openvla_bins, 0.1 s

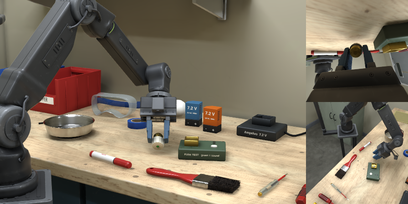R 13 91 1336, -2 92 -39, 100 1 -5, 32. Camera 440, 0 -97 -23

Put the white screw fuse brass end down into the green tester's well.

128 129 129 113 128 129 64
